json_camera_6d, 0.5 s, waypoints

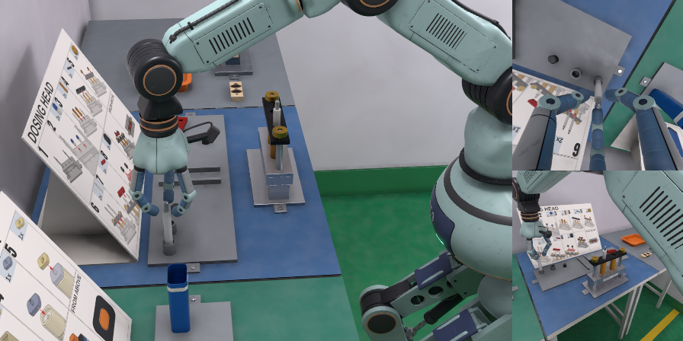R -151 57 1166, 0 82 57, -5 57 -82, 27, tips 0 -22 147, 19 11 146, -19 10 147. Camera 811, 1 -83 -56
{"arm": {"position": [-0.151, 0.057, 1.166], "rotation": [0.999, 0.033, -0.043, -0.054, 0.568, -0.821], "gripper": 0.027, "thumb": [0.000, -0.022, 0.147], "index": [0.019, 0.011, 0.146], "middle": [-0.019, 0.010, 0.147]}}

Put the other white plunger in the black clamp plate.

{"arm": {"position": [-0.151, 0.070, 1.175], "rotation": [0.999, 0.034, -0.043, -0.055, 0.568, -0.821], "gripper": 0.027, "thumb": [0.000, -0.021, 0.147], "index": [0.018, 0.011, 0.146], "middle": [-0.018, 0.011, 0.147]}}
